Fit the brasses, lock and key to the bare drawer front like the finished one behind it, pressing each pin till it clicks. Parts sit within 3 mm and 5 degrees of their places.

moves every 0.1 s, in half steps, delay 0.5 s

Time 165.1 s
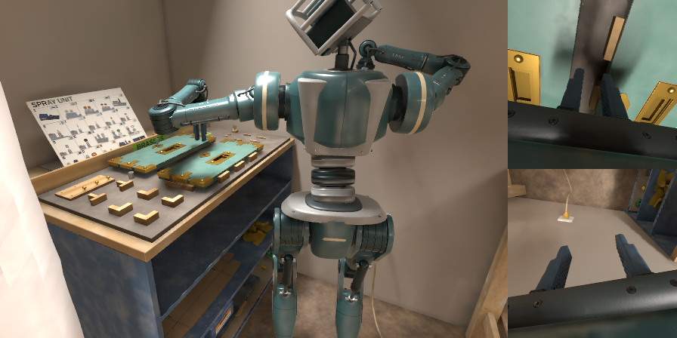C523 R608562553500600500401500512060e675526525 L442596549501600501590500455024e431557479

L418502419e523484449
L418502421e521478455
L418500421e518486466
L419500421e515498474
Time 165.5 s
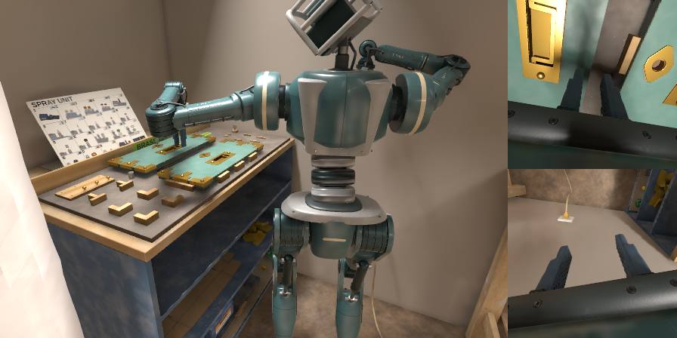C523 R608562553500600500401500512060e675526525 L424596532500600500589500455024e434554461

L419500421e509498484
L419500421498502501500e506496490
L419500421
L419500421
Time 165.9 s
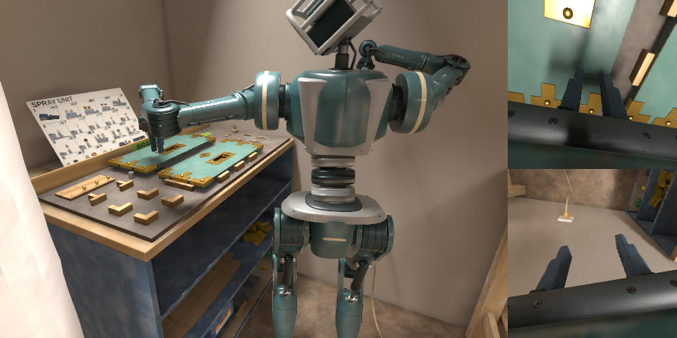C523 R608563552500600500401500512060e675526525 L407596515501600500590500455024e439550449

L424502425
L444510446
L468520469
L485516490
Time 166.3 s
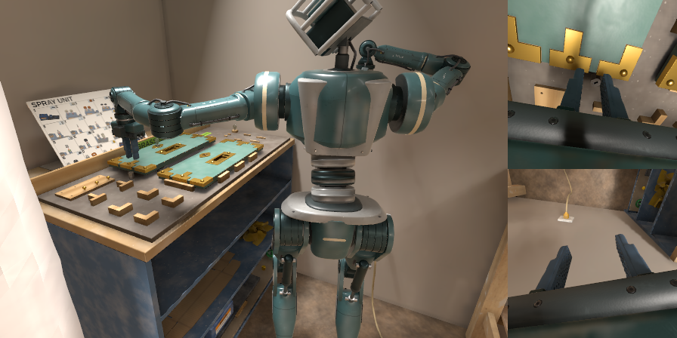C523 R608562552500600500401500512060e675526525 L389596498501600500589500455024e442550445

hold
hold
hold
L498518505e497516506
